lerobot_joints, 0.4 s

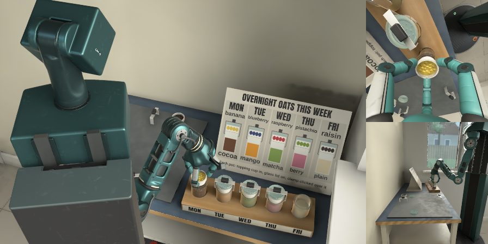R joints 48 6 132 -21 -101 -159, 271 -273 923, 0 0 -100, -17 99 0, 47, tips 0 -32 152, 28 16 152, -28 16 152. Torso joints 685. Base. Camera -588 -162 2012, 71 -5 -70, -9 -100 -2
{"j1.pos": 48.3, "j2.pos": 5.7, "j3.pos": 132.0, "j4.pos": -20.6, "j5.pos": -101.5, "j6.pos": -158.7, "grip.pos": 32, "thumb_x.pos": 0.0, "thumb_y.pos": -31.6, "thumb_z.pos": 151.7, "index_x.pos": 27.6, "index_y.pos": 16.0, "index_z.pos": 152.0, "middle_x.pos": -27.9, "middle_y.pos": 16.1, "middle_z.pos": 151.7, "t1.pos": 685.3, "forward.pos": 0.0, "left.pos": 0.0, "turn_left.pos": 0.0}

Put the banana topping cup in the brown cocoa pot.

{"j1.pos": 48.3, "j2.pos": 4.5, "j3.pos": 130.7, "j4.pos": -20.4, "j5.pos": -99.1, "j6.pos": -157.8, "grip.pos": 22, "thumb_x.pos": 0.0, "thumb_y.pos": -24.5, "thumb_z.pos": 149.4, "index_x.pos": 18.7, "index_y.pos": 8.0, "index_z.pos": 148.7, "middle_x.pos": -19.9, "middle_y.pos": 10.1, "middle_z.pos": 148.7, "t1.pos": 685.3, "forward.pos": 0.1, "left.pos": 0.0, "turn_left.pos": 0.0}
